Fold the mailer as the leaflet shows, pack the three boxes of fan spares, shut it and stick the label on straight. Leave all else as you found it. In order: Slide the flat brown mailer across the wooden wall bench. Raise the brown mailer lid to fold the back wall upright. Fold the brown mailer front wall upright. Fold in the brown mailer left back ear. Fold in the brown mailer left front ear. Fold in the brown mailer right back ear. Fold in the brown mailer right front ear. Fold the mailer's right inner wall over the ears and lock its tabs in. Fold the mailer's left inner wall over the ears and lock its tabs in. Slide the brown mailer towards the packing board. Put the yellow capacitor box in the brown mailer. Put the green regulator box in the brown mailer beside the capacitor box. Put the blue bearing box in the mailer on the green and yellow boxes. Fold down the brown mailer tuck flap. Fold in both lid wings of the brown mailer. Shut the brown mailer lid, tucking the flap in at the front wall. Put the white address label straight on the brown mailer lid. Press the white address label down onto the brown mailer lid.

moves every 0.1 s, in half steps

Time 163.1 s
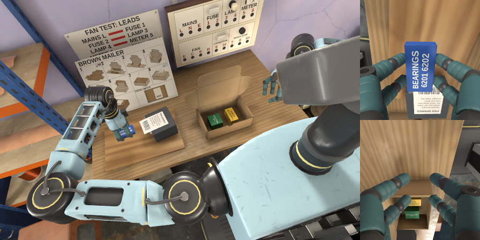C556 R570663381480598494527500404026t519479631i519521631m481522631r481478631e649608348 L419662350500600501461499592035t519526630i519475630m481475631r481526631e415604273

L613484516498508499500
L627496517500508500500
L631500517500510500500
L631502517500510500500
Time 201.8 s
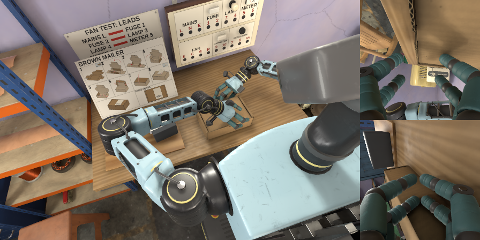C556 R519686399426553459547585525000t518491628i519505627m481507627r481494627e607637364 L536673364570570513473509596049t518534631i519469631m481469631r481531631e434616318

Rt500529480i500461465m500461465r500539466
Rt500522486i500469474m500468474r500532474
Rt500516491i500477483m500475483r500524483
Rt500510495i500485490m500483490r500516490 Lt501496501
Rt500504499i500493496m500492496r500507496
Rt500497502i500503502m500501501r500498501
Rt500495502i500506503m500505502r500494502 Lt502497500
Rt500495502r500495502
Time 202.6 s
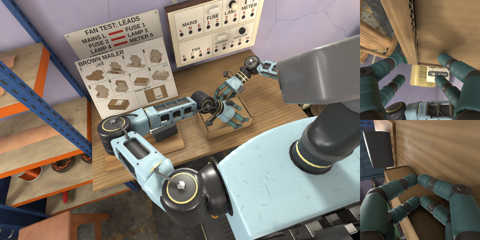C556 R519686399426553459547585525000t518490629i519505627m481507628r481493627e607637364 L536673364570570513473509596047t518532632i519469631m481469631r481531631e434616318

Rt500504499i500495498m500496498r500504498
Rt500518490i500476484m500476484r500523485
Rt500529481i500463468m500463468r500537469
Rt500524484i500468472m500468472r500532473
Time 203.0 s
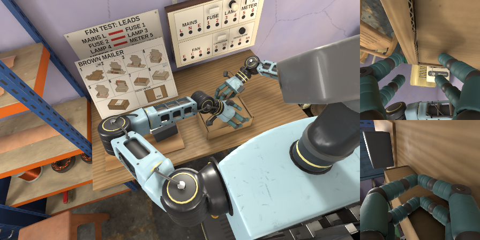C556 R519686399426553459547585525000t518493628i519503626m481505626r481495626e607637364 L536673364570570513473509596047t519532631i519469631m481469631r481531631e434616318

Rt500517490i500475482m500475482r500525482
Rt500511494i500483489m500483489r500517489
Rt500505498i500492495m500491495r500509495
Rt500499501i500501500m500500501r500499500 Lt501498499
Rt500495502i500507503m500505503r500494503
Rt500495502
Lt501498500
Rt500511495i500484491m500484491r500516492 L500504496
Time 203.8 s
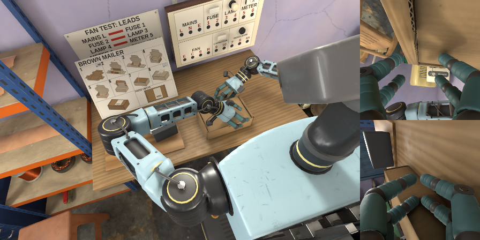C556 R519686399426553459547585525004t518488629i519508628m481509629r481491628e607637364 L536673364570570513473509596047t519533630i519469631m481469631r481531631e434616318

Rt500524486i500468476m500468476r500532477
Rt500529480i500462466m500462466r500538467
Rt500523485i500469474m500467473r500533473
Rt500517490i500477483m500474481r500525481 Lt501498501
Rt500511494i500484489m500482488r500518488
Rt500505498i500492496m500490495r500509495
Rt500499501i500501501m500499500r500501500
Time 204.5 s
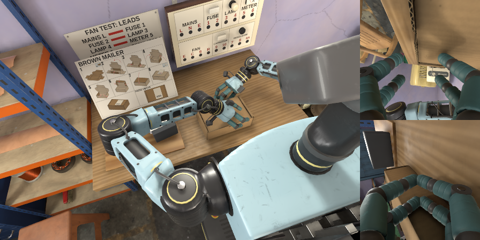C556 R519686399426553459547585525000t518492628i519503625m481505627r481495627e607637364 L536673364570570513473509596047t519533631i519469631m481469631r481531631e434616318

Rt500495503i500507504m500505503r500494503
Ri500507503m500505502
Rt500497501i500505502
Rt500509496i500488494m500488494r500512494
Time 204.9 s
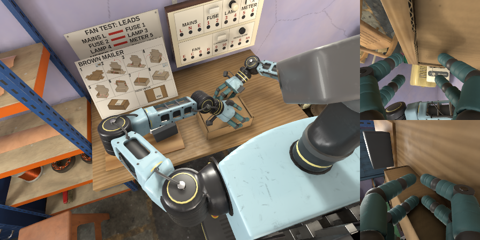C556 R519686399426553459547585525005t518488630i519509628m481510629r481491629e607637364 L536673364570570513473509596047t519532631i519469631m481469631r481531631e434616318

Rt500522487i500470479m500470479r500529479 Lt500499500
Rt500530480i500462466m500461466r500539466
Rt500523484i500469473m500467472r500533472
Rt500517490i500476482m500474481r500526481
Rt500511494i500484489m500482488r500518488
Rt500505498i500492496m500490495r500509495 Lt501499499
Rt500499501i500501501m500499500r500501500
Rt500495502i500507503m500505502r500494502
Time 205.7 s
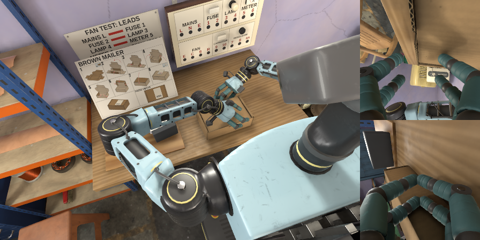C556 R519686399426553459547585525000t518491629i519504626m481506627r481494627e607637364 L536673364570570513473509596047t518533631i519469631m481469631r481531631e434617318

Rm500505502r500495502
Lt501499500
Rt500506497i500492496m500491496r500509496
Rt500520490i500473483m500473483r500527483 Lt502500501
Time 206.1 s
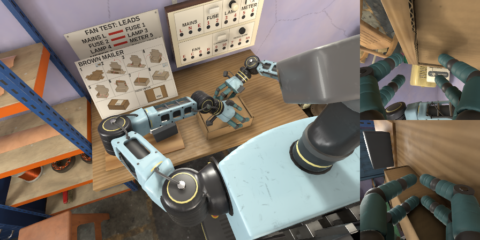C556 R519686399426553459547585525000t518491628i519505627m481507628r481493627e607637364 L536673364570570513473509596047t518533630i519469631m481469631r481531631e434617318

Rt500530480i500462467m500461466r500539467
Rt500525483i500467471m500465469r500534470
Rt501519488i500474479m500472478r500527478
Rt501513493i500482487m500479486r500520486
Rt500507497i500490494m500488493r500512493
Rt500501500i500499499m500497498r500503498
Rt500495503i500507503m500505502r500494503 Lt501499500
Rt500495502m500505502
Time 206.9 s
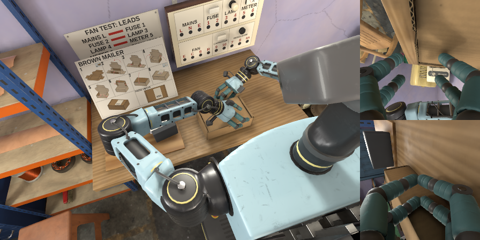C556 R519686399426553459547585525000t518491629i519505626m481507627r481494627e607637364 L536673364570570513473509596047t519533631i519469631m481469631r481531631e434616318

Rr500495502
Rt500507497i500490495m500489495r500510495
Rt500521488i500472481m500471481r500528481
Rt500530480i500461466m500461466r500539466 Lt500500501
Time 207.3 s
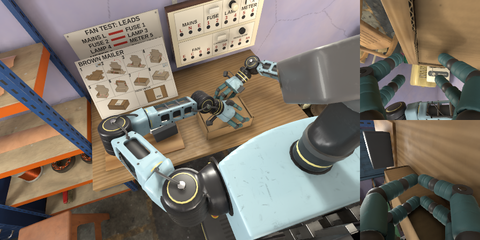C556 R519686399426553459547585525000t518492628i519503626m481505627r481495627e607637364 L536673364570570513473509596047t519533631i519469631m481469631r481531631e434616318

Rt500522485i500470475m500468474r500532474
Rt500516491i500478484m500475482r500524483
Rt500510495i500486491m500483489r500516490
Rt500504499i500494497m500492496r500508496
Rt500498502i500503502m500501501r500498501 Lt501500500
Rt500495502i500507503m500505502r500494502
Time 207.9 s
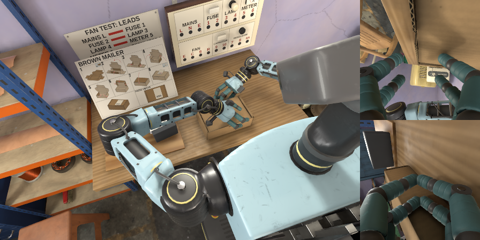C556 R519686399426553459547585525000t518491629i519503626m481506627r481494627e607637364 L536673364570570513473509596047t518533632i519469631m481469631r481531631e434616318

Rr500495502
Rt500499500i500503501m500501500r500498500
Rt500514493i500482489m500481489r500519489 Lt501500500
Rt500526484i500466474m500466473r500534474
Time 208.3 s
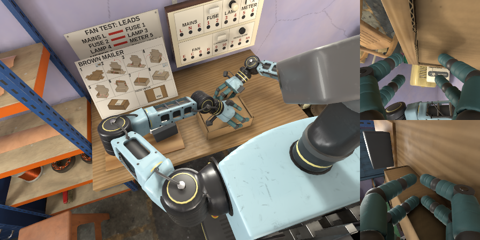C556 R519686399426553459547585525000t518491629i519506627m481507627r481493627e607637364 L536673364570570513473509596047t518533631i519469631m481469631r481531631e434616318

Rt500528481i500464468m500464468r500536468
Rt500522486i500470476m500470474r500530475
Rt500516491i500478484m500477483r500523483 Lt502500500
Rt500510495i500486491m500484490r500515490
Rt500504498i500494497m500493496r500507496
Rt500498501i500503502m500502501r500497501
Rt500495503i500507504m500505503r500494503
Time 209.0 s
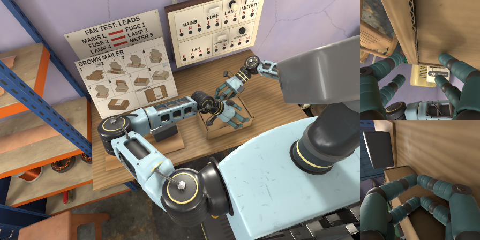C556 R519686399426553459547585525000t518491628i519503626m481506627r481494626e607637364 L536673364570570513473509596047t519533631i519469631m481469631r481531631e434616318

Rt500496502i500507503
Ri500505502 Lt501500500
Rt500513493i500483489m500482489r500518490
Rt500525484i500466474m500466474r500533475
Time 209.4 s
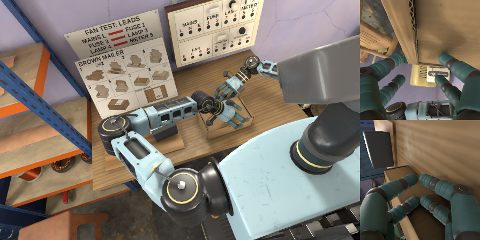C556 R519686399426553459547585525000t518492628i519504626m481506627r481494627e607637364 L536673364570570513473509596047t519533631i519469631m481469631r481531631e434616318

Rt500529480i500462467m500462466r500538467
Rt500522485i500470475m500468473r500532474
Rt500516490i500477483m500475481r500525482
Rt501510495i500485491m500483489r500517490
Rt501504498i500493496m500491495r500508495 Lt500499500
Rt500498502i500502502m500500501r500499501
Rt500495503i500507504m500505503r500494503
Ri500507503m500505502
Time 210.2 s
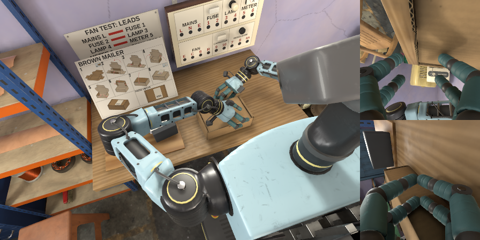C556 R519686399426553459547585525000t519490629i519504626m481506627r481494627e607637364 L536673364570570513473509596047t518533631i519469631m481469631r481531631e434617318

Rt500502499i500498498m500496498r500504498
Rt500517490i500477484m500476484r500523484
Rt500528480i500463468m500463468r500537468
Rt500525482m500466468r500534469 Lt501500501
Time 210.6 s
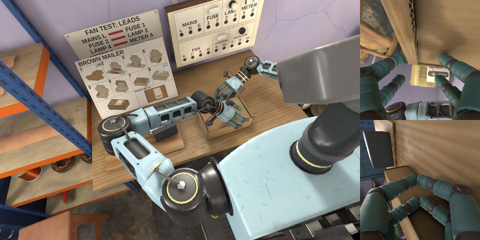C556 R519686399426553459547585525000t519493627i519502625m481505626r481495626e607637364 L536673364570570513473509596047t518533631i519469631m481469631r481531631e434617318

Rt500519487i500474479m500472477r500528478
Rt500513492i500482487m500479485r500521485
Rt500507496i500490494m500487492r500513492
Rt500501500i500499499m500496498r500504498
Rt500496503i500507504m500505503r500495503
Rt500496503i500508504m500505503r500494503
hold
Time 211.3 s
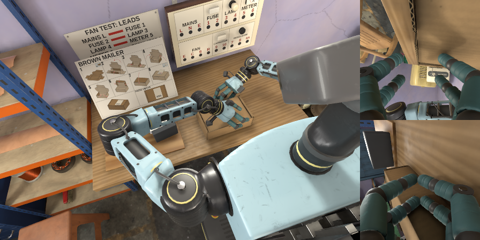C556 R519686399426553459547585525000t518490629i519505626m481507628r481493627e607637364 L536673364570570513473509596047t518533631i519469631m481469631r481531631e434616318

Rt500511495i500486493m500485492r500515492
Rt500524485i500468477m500468476r500532477
Rt500529480i500462467m500462466r500538467 Lt502500500
Rt500523484i500469474m500467472r500532473
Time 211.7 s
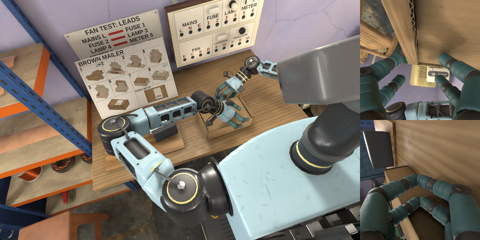C556 R519686399426553459547585525000t518493628i519502625m481505627r481496626e607637364 L536673364570570513473509596047t519533631i519469631m481469631r481531631e434616318

Rt500517489i500476482m500474480r500525481
Rt500511494i500484490m500482488r500517489
Rt500505498i500492496m500490495r500509495
Rt500499501i500502501m500499500r500499500
Rt500495502i500507503m500505502r500494502 Lt501501500
Ri500507503m500505502
Ri500505502r500496502
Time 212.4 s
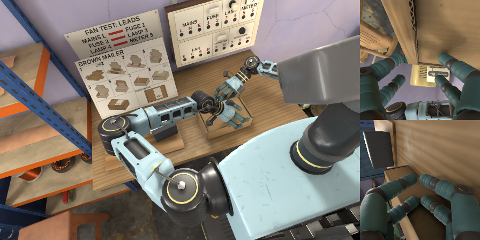C556 R519686399426553459547585525002t518489630i519507627m481508628r481491628e607637364 L536673364570570513473509596047t519533631i519469631m481469631r481531631e434616318

Rt500511495i500485492m500484491r500516492 Lt500501500
Rt500524486i500468476m500467476r500532477
Rt500529480i500462467m500462466r500538467
Rt500524483i500468471m500466470r500534470
Rt500519488i500475480m500473478r500527479
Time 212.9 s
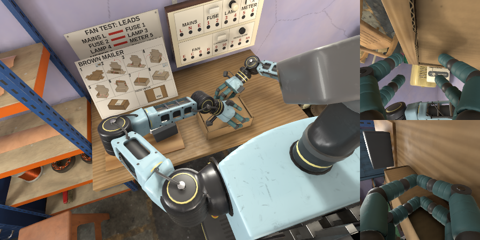C556 R519686399426553459547585525000t518493627i519502625m481505627r481496626e607637364 L536673364570570513473509596047t518533631i519469631m481469631r481531631e434617318

R508492505t500513493i500482488m500480486r500520487 L500494493t500492500i500505500m500505500r500495500
R527470529500498500500t500507497i500490494m500488493r500512493 L495460482502502501500t500489500
R548446547500496500500t500501500i500499499m500497498r500503498 L481430478509502501500i500505500m500505500r500495500
R564422548t500495503i500508504m500505503r500494503 L451432488523502505500t500495500i500505500m500505500r500495500e456460453
